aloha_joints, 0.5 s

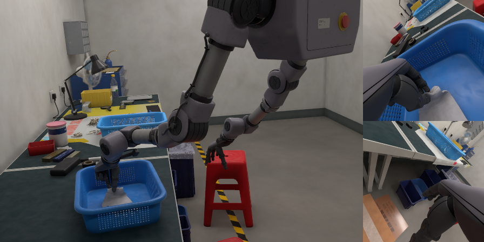R joints 34 4 15 -162 13 163, 590 -192 -19, 0 0 -100, 100 0 0, 96, tips 15 -12 123, 26 105 124, 5 106 125, -16 106 122, -40 102 103. L joints 16 11 63 23 -44 -20, 553 354 49, 0 0 -100, -99 15 0, 1, tips 15 -37 124, 21 -53 125, 5 -53 125, -11 -40 60, -27 -37 54. Torso joints 585. Base. Camera -643 910 611, 78 -58 -24, -61 -79 -6
[0.282, 0.197, 1.100, 0.399, -0.769, -0.348, 0.01, 0.015, -0.037, 0.124, 0.021, -0.053, 0.125, 0.005, -0.053, 0.125, -0.011, -0.040, 0.060, -0.027, -0.037, 0.054, 0.593, 0.067, 0.265, -2.832, 0.222, 2.842, 1.00, 0.015, -0.012, 0.123, 0.026, 0.105, 0.124, 0.005, 0.106, 0.125, -0.016, 0.106, 0.122, -0.040, 0.102, 0.103, 0.585, 0.000, 0.000, 0.000]

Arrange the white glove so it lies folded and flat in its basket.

[-0.048, 0.305, 1.556, 0.427, -0.874, -0.206, 0.00, 0.016, -0.039, 0.124, 0.021, -0.052, 0.125, 0.005, -0.052, 0.125, -0.012, -0.041, 0.061, -0.027, -0.038, 0.056, 0.591, 0.067, 0.267, -2.834, 0.223, 2.844, 1.00, 0.015, -0.012, 0.123, 0.026, 0.105, 0.124, 0.005, 0.106, 0.125, -0.016, 0.106, 0.122, -0.040, 0.102, 0.103, 0.585, 0.000, 0.000, 0.000]
